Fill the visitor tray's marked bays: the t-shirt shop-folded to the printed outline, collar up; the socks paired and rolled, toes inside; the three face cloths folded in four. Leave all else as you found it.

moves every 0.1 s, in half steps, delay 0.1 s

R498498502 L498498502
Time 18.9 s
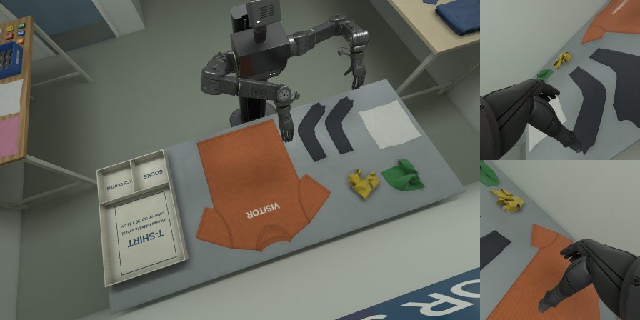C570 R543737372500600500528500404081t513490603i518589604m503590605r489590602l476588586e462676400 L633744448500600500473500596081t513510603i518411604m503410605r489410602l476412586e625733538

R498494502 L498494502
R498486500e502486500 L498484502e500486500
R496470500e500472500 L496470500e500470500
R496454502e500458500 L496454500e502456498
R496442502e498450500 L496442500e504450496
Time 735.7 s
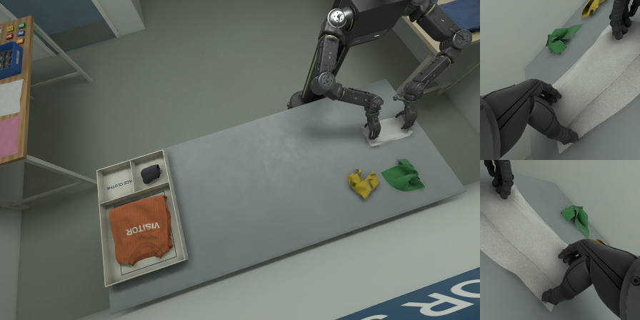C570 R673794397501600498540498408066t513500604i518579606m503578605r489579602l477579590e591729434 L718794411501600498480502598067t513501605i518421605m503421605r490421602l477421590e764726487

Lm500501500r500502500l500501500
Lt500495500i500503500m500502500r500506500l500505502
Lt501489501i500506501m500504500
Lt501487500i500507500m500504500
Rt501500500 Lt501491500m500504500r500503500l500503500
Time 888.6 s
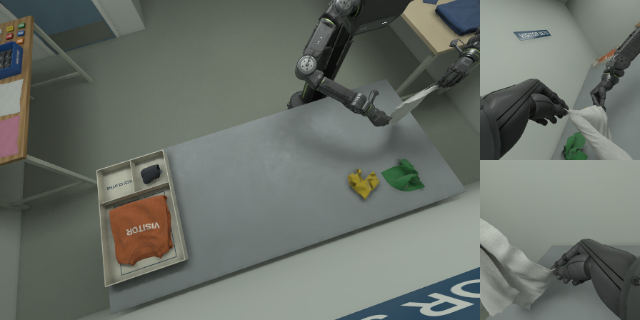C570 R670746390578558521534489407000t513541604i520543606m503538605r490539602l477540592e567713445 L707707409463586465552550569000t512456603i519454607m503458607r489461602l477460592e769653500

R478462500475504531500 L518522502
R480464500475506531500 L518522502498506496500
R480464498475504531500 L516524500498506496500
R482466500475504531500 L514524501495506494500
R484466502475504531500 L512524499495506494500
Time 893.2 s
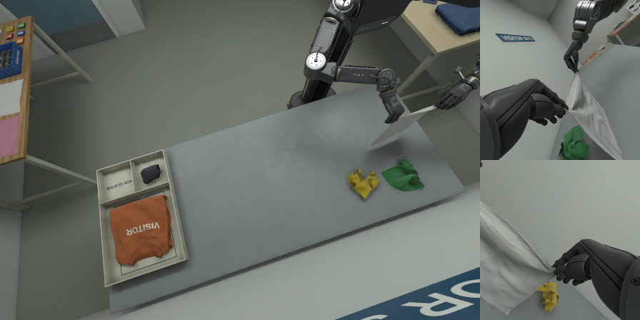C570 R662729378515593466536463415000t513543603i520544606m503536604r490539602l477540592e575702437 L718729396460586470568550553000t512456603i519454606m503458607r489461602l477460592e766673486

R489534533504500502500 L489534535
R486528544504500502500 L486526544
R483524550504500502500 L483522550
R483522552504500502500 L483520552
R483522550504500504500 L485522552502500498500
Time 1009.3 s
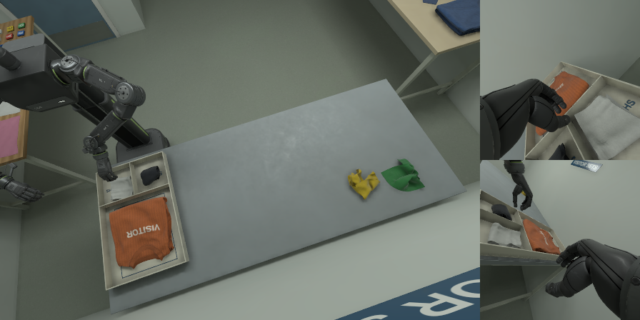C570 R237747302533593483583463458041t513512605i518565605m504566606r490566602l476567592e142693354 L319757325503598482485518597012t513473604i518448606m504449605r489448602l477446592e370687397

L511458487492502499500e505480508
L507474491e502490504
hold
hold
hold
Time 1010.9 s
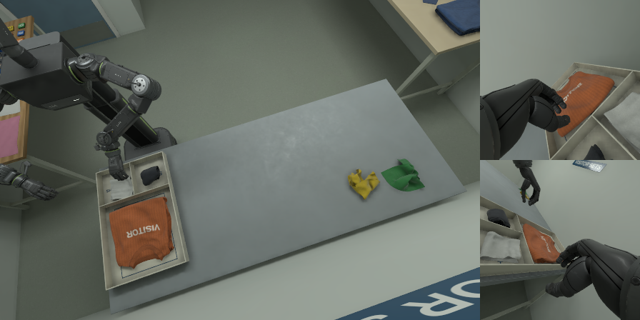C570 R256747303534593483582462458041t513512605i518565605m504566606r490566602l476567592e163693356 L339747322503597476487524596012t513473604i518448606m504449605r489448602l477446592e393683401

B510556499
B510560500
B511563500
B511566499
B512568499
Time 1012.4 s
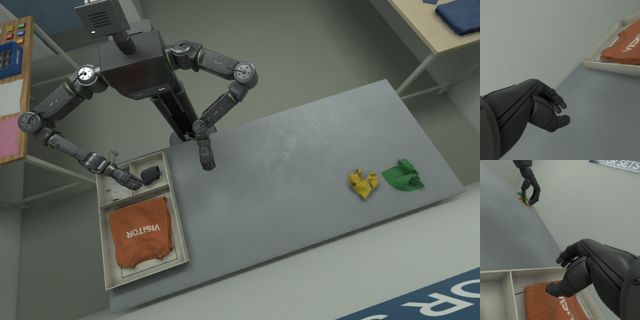C570 R365747315533593483582462457041t513512605i518565605m504566606r490566602l476567592e270693368 L449747333503597476488524596012t513473604i518448606m504449605r489448602l477446592e500683411

B511563500
B510559500
B509555499
B509551499
B508546500
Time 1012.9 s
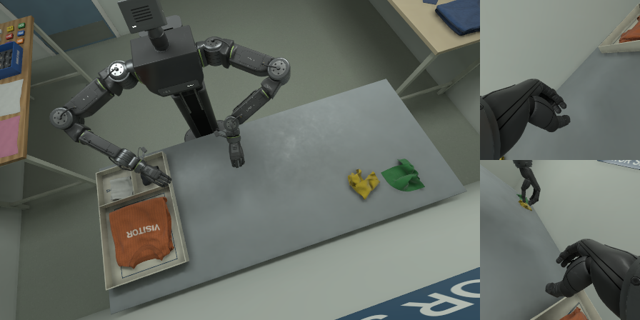C570 R396747318533593483582463457041t513512605i518565605m504566606r490566602l476567592e303693371 L480747336503597476488524596012t513473604i518448606m504449605r489448602l477446592e533683414

B507541500
B506537500
B506531499
B505525499
B503519500
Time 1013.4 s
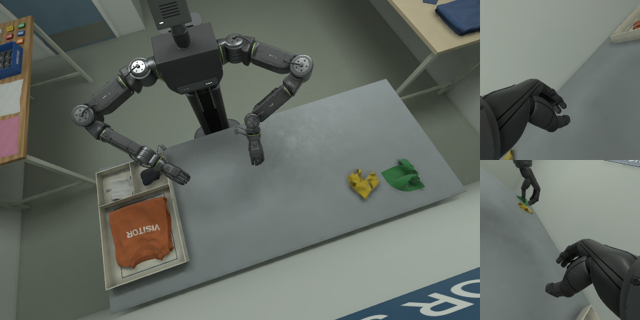C570 R420747320533593482582463457041t513512605i518565605m504566606r490566602l476567592e325693374 L504747338503597476488524596012t513473604i518448606m504449605r489448602l477446592e555683416

B502514500
B501508500
L496498502
B501504500
B502510500
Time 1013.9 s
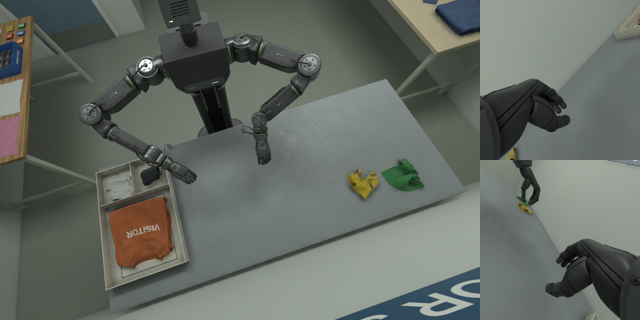C570 R427747321533593482582463457041t513512605i518565605m504566606r490566602l476567592e331693374 L510747339503597476488524596012t513473604i518448606m504449605r489448602l477446592e561683417

B503517500
B504522500
B505528500
B505533501
B506538501
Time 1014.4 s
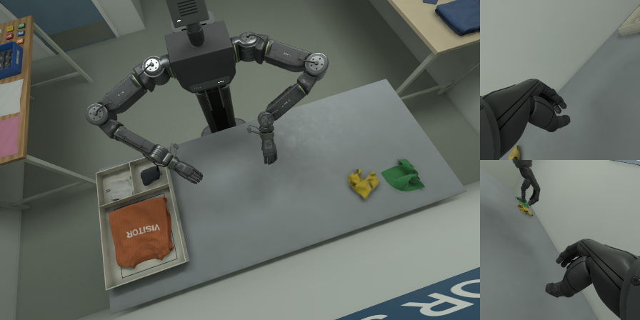C570 R436747321533593483582462457041t513512605i518565605m504566606r490566602l476567592e341693375 L519747339503597476488524596012t513473604i518448606m504449605r489448602l477446592e571683418

B507543500
B508548500
B509552500
B510556501
B510560501
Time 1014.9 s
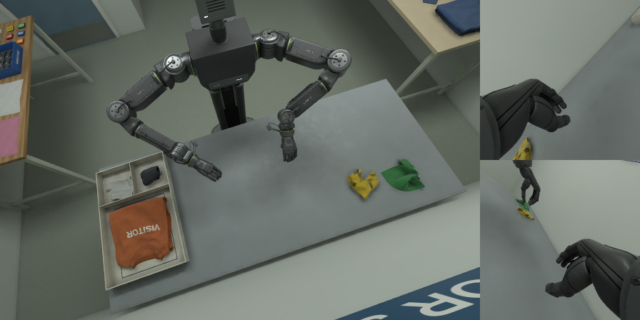C570 R459747324533593483582462457041t513512605i518565605m504566606r490566602l476567592e365693377 L543747342503597476488524596012t513473604i518448606m504449605r489448602l477446592e595683420

B510563501
B511566500
B511568500
B511570501
B512571501
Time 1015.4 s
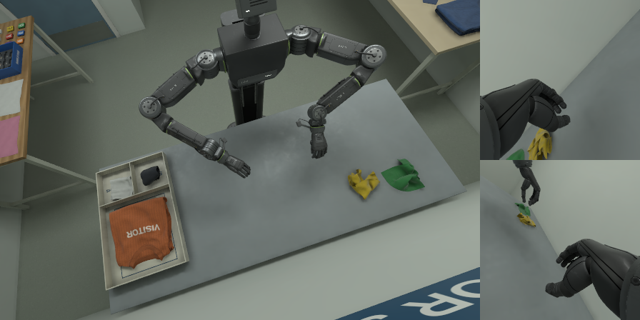C570 R490747327533593483582462457041t513512605i518565605m504566606r490566602l476567592e399693381 L574747345503597476488524596012t513473604i518448606m504449605r489448602l477446592e629683424

B513572501
B512573500
B512573501
B512573501
B512572501
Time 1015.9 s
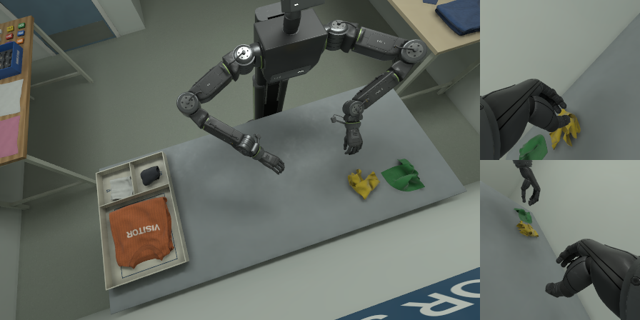C570 R534747331533593483582462457041t513512605i518565605m504566606r490566602l476567592e439693384 L617747350503597476487524596012t513473604i518448606m504449605r489448602l477446592e668683428

B512570500
B511568500
B511566501
B511564501
B510561501
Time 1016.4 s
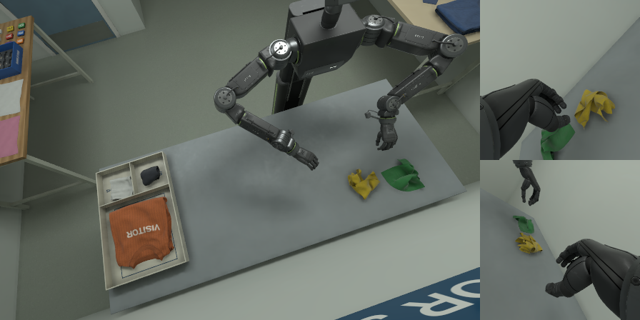C570 R572747335533593483582463457041t513512605i518565605m504566606r490566602l476567592e476693388 L655747354503597476487524596012t513473604i518448606m504449605r489448602l477446592e706683433

B509557500
B509553500
B508549500
B507544501
B507539501
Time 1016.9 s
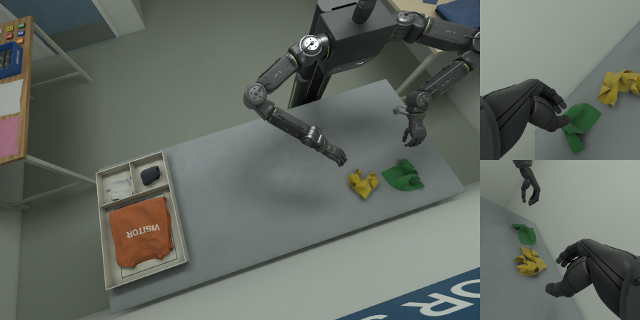C570 R602747339533593483582463457041t513512605i518565605m504566606r490566602l476567592e507693391 L686747358503597476487524596012t513473604i518448606m504449605r489448602l477446592e736683436

B506534500
B505529500
B504523500
B503518500
B502512500
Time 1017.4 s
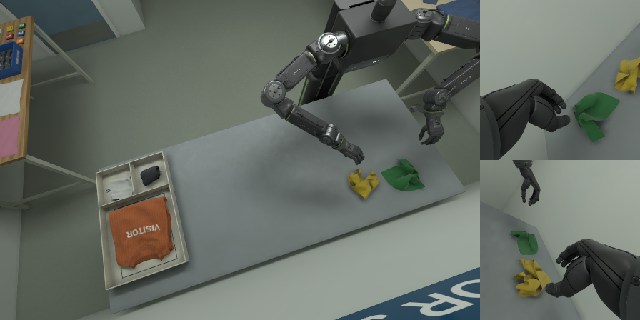C570 R620747341533593483583463458041t513512605i518565605m504566606r490566602l476567592e524693393 L704747359503597476487524596012t513473604i518448606m504449605r489448602l477446592e754683438

B501506500
hold
hold
hold
hold
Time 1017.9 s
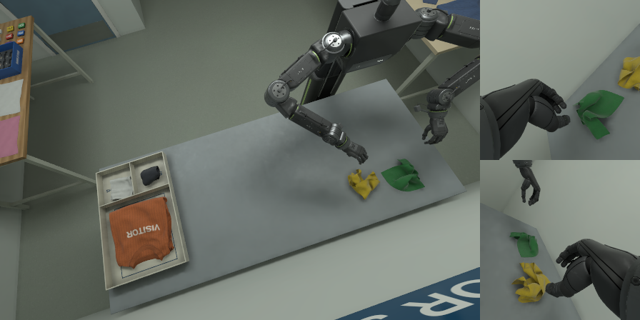C570 R623747341533593483582462458041t513512605i518565605m504566606r490566602l476567592e528693393 L707747360503597476487524596012t513473604i518448606m504449605r489448602l477446592e757683438

hold
L514506495498502500500t500504500i500497500m500496500r500496500l500496500
L523512484496504500500t500507500i500493500m500492500r500493500l500493500
L537522472494504499500
L547528463492506499500
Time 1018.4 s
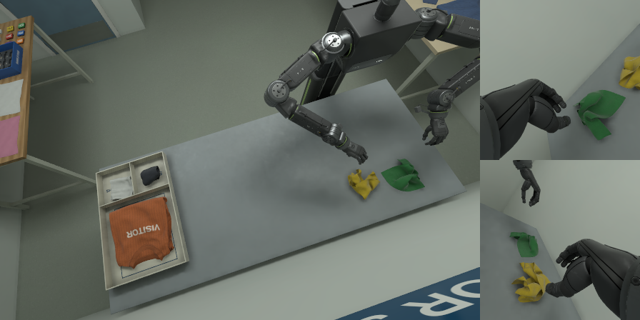C570 R623747341533593483582462458041t513512605i518565605m504566606r490566602l476567592e528693393 L708748359503597475488525596018t513476604i518446605m504446605r489445602l477443592e757684439

L554538457490508499500
L557542450488510499500
L555548446488510499500
L549550443488508499500e486534477
L541552442488508499500
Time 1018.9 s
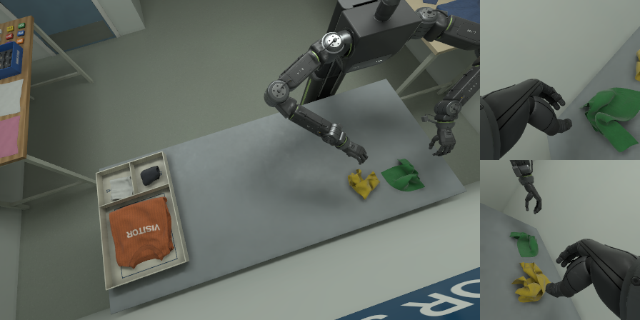C570 R623747341533593483582462458041t513512605i518565605m504566606r490566602l476567592e528693393 L719757348502595468494532595026t513480604i518441606m504441605r489441602l477439592e757689439

L534552438488510499500
L530554437488510499500
L526556433488508499500
L524560433488508501500
L520562434488508501500
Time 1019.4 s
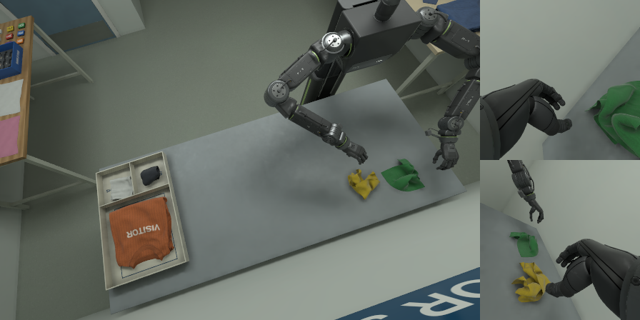C570 R623747341533593483582462458041t513512605i518565605m504566606r490566602l476567592e528693393 L727768334500592461501539592026t513480604i518441606m504441605r489441602l477439592e752700433

L518564440488508501500
L515566446488508499500
L510568457
L501568468
L492560477
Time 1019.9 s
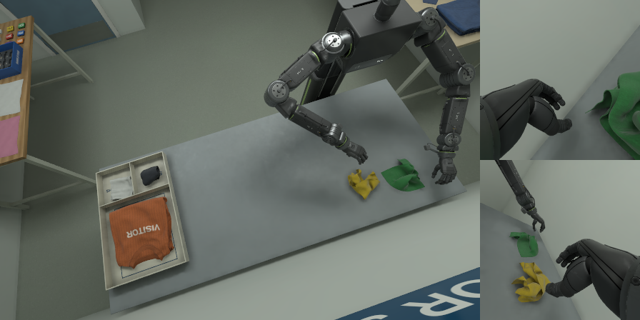C570 R623747341533593483582463458041t513512605i518565605m504566606r490566602l476567592e528693393 L731782319496589454507546588026t513480604i518441606m504441605r489441602l477439592e738721427

L486550485
L489532493
hold
hold
hold
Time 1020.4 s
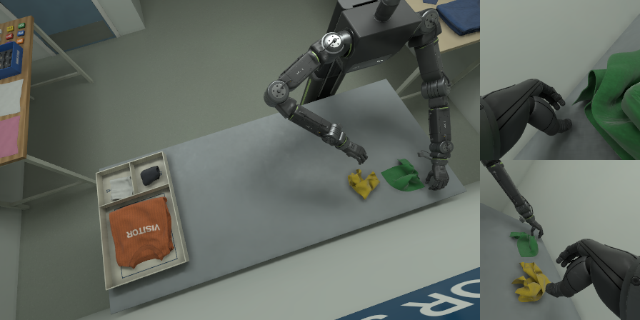C570 R623747341533593483582462458041t513512605i518565605m504566606r490566602l476567592e528693393 L730792316497588453507547588026t513480604i518441606m504441605r489441602l477439592e723730421

hold
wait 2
L498496504
hold
L498496504
hold
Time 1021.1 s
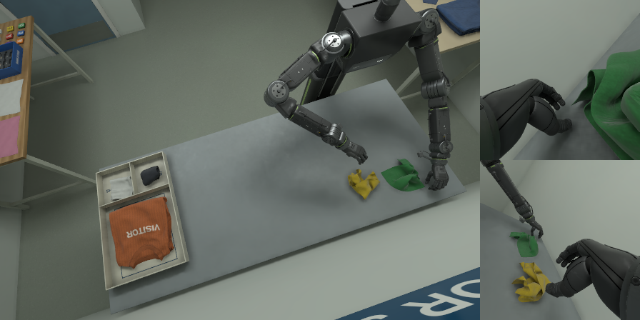C570 R623747341533593483582462458041t513512605i518565605m504566606r490566602l476567592e528693393 L729792316497588453506547588026t513480604i518441606m504441605r489441602l477439592e723730421

hold
hold
L494496503
L490496501
L482498498
L478498496
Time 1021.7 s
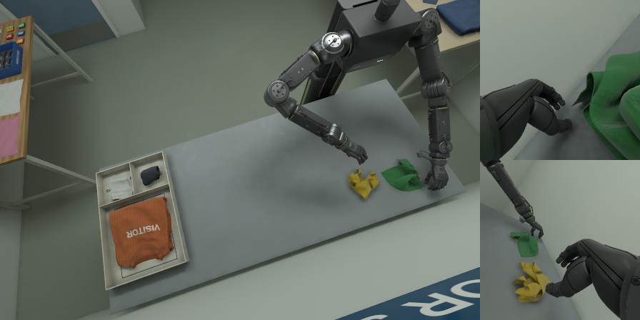C570 R623747341533593483582462458041t513512605i518565605m504566606r490566602l476567592e528693393 L729792315497588453507547588026t513480604i518441606m504441605r489441602l477439592e723730421

L471498495
L471498493
L471498493
L473498495
L476498496
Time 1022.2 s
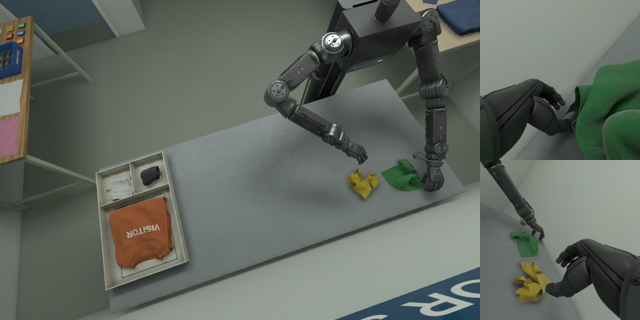C570 R623747341533593483582462458041t513512605i518565605m504566606r490566602l476567592e528693393 L724792314497588453507547588026t513480604i518441606m504441605r489441602l477439592e720730420

L482496500
L490496501
hold
hold
hold
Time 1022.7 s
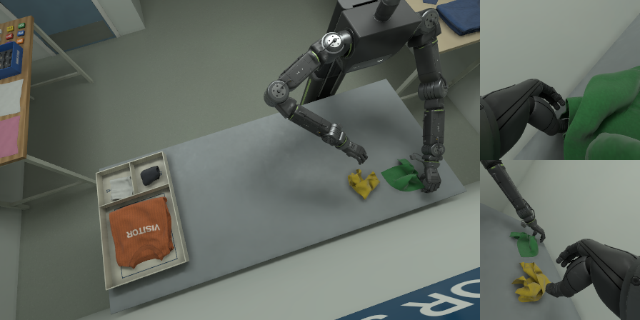C570 R623747341533593483582462458041t513512605i518565605m504566606r490566602l476567592e528693393 L719792312497588453507547588026t513480604i518441606m504441605r489441602l477439592e719730419

hold
L500498504
hold
hold
L500498504
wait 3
L501498506t500496500i500506500m500504500r500505500l500505500
L501498508
L501498510t500496500i500506500m500504500r500506500l500505500
L501496510t500496500i500506499m500505500r500506500l500506500
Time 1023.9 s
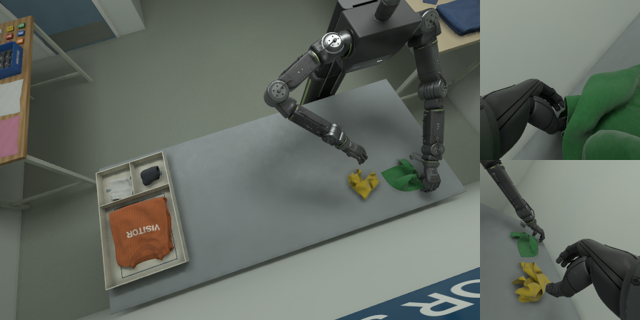C570 R623747341533593483582462458041t513512605i518565605m504566606r490566602l476567592e528693393 L719792313497588453507547588019t513477604i518446606m504444605r489445602l477444592e719730420

Li500506499r500506500l500506500
L499498508t500497500i500505500m500505500r500506500l500507499
L501498508t500496500i500504500m500505500r500506500l500507499
L501498510i500504500m500505500r500506500l500506500
L501496510t500496500i500505500m500505500r501506500l501505500
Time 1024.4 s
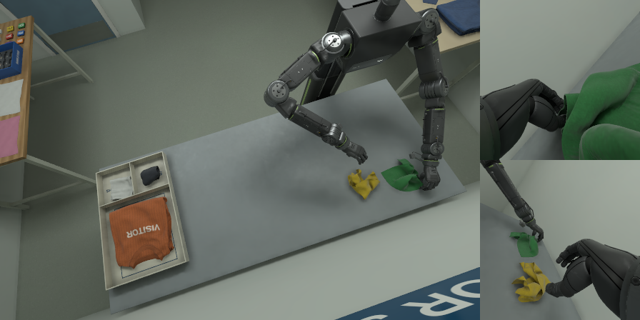C570 R623747341533593483582462458041t513512605i518565605m504566606r490566602l476567592e528693393 L719793314497588453506547588009t513473604i518453605m504450605r489453603l476452592e721731421

L501498510t500496500i500504500m500505500r501506500l501505500
Lt500496500i500505499m500505500r500505499l501505500
Lt500496500i500505499m500505500
Lt500495500m500505500l500502500
Lt500493500m500505500
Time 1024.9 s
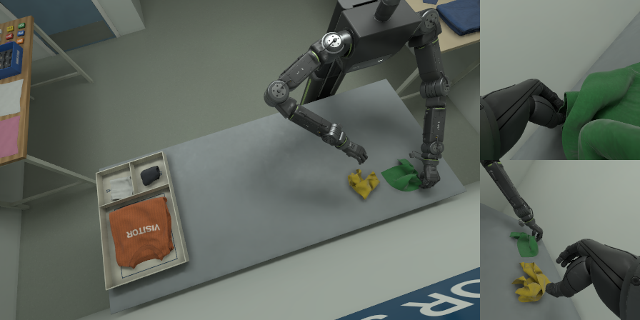C570 R623747341533593483582462458041t513512605i518565605m504566606r490566602l476567592e528693393 L720792315497588453507547588000t513469605i519457606m503457606r489462602l477460592e723731422

Li499503499m500503499
Lt500489497i499506498m500504498
Lt501483494i498510496m501506497
L500494504t502479492i498512495m501507497
L499482506
L499466510
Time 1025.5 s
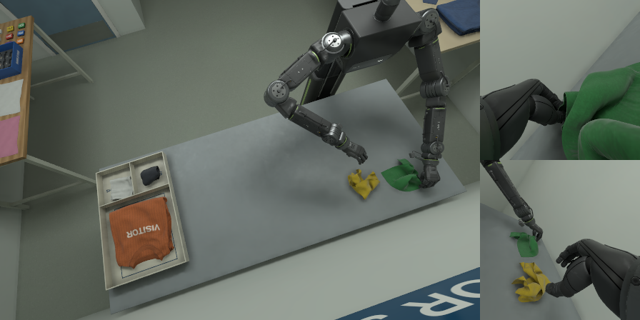C570 R623747341533593483582462458041t513512605i518565605m504566606r490566602l476567592e528693393 L720792315497588453507547588000t512468606i518458605m504460606r489462602l477460592e723731422

L498448516500498502500
L498436524
L497426530500496502500e573424509
L495418535500496500500e569418511
L494414537500494500500e562420514
